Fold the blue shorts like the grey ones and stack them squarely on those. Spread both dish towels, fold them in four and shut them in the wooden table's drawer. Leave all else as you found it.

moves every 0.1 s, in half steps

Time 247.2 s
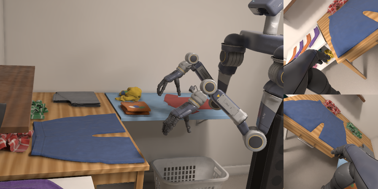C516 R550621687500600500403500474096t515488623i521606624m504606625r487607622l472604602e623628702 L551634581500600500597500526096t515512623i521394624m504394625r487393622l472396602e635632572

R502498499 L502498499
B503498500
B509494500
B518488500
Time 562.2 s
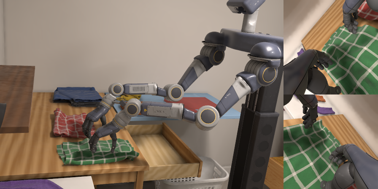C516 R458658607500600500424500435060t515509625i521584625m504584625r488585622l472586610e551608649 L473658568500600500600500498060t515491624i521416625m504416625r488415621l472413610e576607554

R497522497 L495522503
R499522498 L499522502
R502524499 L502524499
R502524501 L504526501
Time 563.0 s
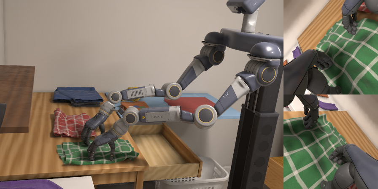C516 R458668607501600500424501435060t515509625i521584625m504584625r488585622l472586610e549607650 L472668569500600500600500498060t515491624i521416625m504416625r488415621l472413610e575607557

R504504501 L502506499
R504506501 L502506501
R502506501 L502506501
hold
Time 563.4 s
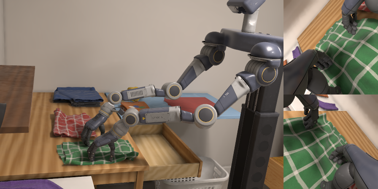C516 R458668607500600500424500435060t515509625i521584625m504584625r488585622l472586610e548607650 L472668569500600500600500498060t515491624i521416625m504416625r488415621l472413610e575607558

R502506501500500500500
hold
Lr500500501
Rt500505500i500495500m500496501r500495500l500496500 Lt500494500i500505500m500505500r500505501l500504500
Lr500505500
Ri500495500m500495500r500495500 Li500505500r500505500
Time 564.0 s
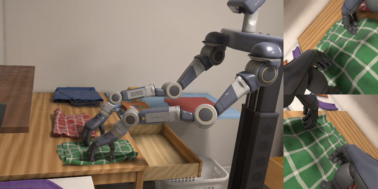C516 R457668607500600500424500435058t515509625i521581625m504583625r488583622l472584610e548606650 L472668569499600500600501498056t515489624i521418625m504418625r488418622l472416610e575607558

Rt500505500i500495500m500495500r500495500l500497499 Lt501495500i500505500m500505500r500505500l500503499
Ri500495500m500495500r500495500 Li500505500r500505500
Ri500495500m500495500r500495500l500496500 Lt500496500i500505500m500505500r500505500l500504500
Rt500505500i500495500m500495500r500494500l500494500 Lt500496500i500505500m500504500r500505500l500506500
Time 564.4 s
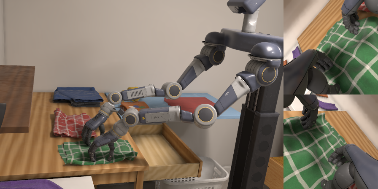C516 R457668607500600500424500435050t515512625i521575625m504578625r488576622l472580609e548606650 L471668569499600500600501498047t515485624i521422625m504423625r488424622l472420609e575607558

Ri500495500m500495500r500494500 Lt500496500i500505500m500504500r500505500l500506500
Rt500505500i500495500m500495500r500494500l500495500 Lt500495500i500505500m500504500r500505500l500505500
Rt500506500i500495500m500495500r500494500l500495500 Li500505500m500504500r500505500l500506500
Ri500494500m500495500r500494500l500495500 Lt500495500i500505500m500504500r500505500l500506500
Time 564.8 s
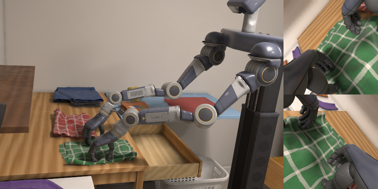C516 R457668607500600500424500435041t515514625i521569626m504571625r488568622l472572609e548606650 L471668569499600500600501498039t515482624i521427626m504428625r488430622l472427609e575607558

Rt500507500i500494500m500495500r500494500l500495500 Lt500495500i500505500m500504500r500505500l501505500
Rt500507500i500494500m500495500r500494500l500495500 Lt501495500i500506500m500504500r500506500l501505500
Rt500507500i500493500m500495500r500494500l500495500 Lt501494500i500506500m500504500r500506500l500505500
Rt500508499i500493499m500495500r500494500l501495500 L506506498t500494500i500507500m500504501r500506500l500505500
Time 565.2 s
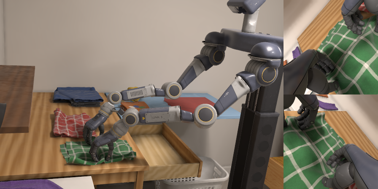C516 R457668607500600500424500435031t515519625i521564626m504565625r488561622l472566609e548606650 L471668569499600500600501498030t515477625i521431626m504433625r488437622l473434609e575607558

Rt500508499i500492499m500495500r500494499l501495500 Lt500494499i500507499m500504500r500506500l500505500
Rt501508500i500492499m500495500r500494499l500495500 Lt500494500i499508499m500505500r500506500l500505500
Rm500495500r500494500l500495500 Lt500494500i499508499m500506500r500506499l500505500
Rt500506500i500493499m500495500l500495500 Lm500505500r500506499l500505500
